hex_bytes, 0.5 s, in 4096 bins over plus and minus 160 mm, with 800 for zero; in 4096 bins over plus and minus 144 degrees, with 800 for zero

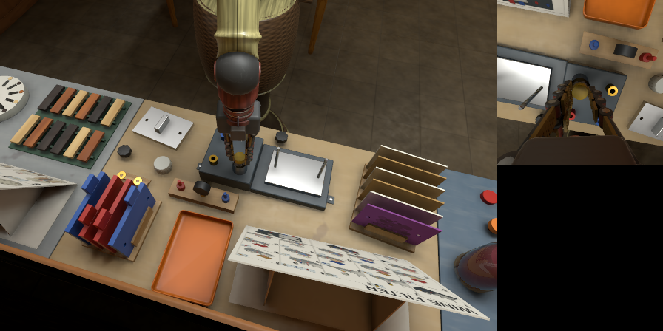R -13 657 414, 0 100 0, -100 0 1, 28. Base. Camera 785, 1 87 50, 100 -2 0

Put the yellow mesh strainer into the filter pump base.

7FD8028A0800800800CCF800800800
